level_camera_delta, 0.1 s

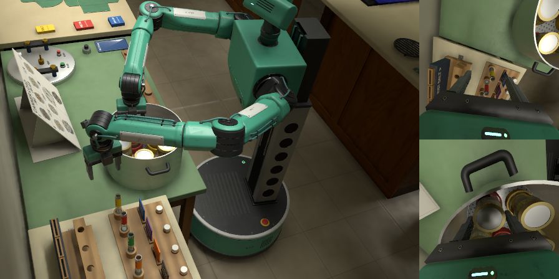R -167 1247 1274, 0 100 1, 97 0 22, 73. L -210 1126 920, 0 100 1, 85 -1 53, 82. Base. Camera 1392, 9 71 70, 99 -12 0

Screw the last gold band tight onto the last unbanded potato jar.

R500503499499558500490 L500500500 B500500500
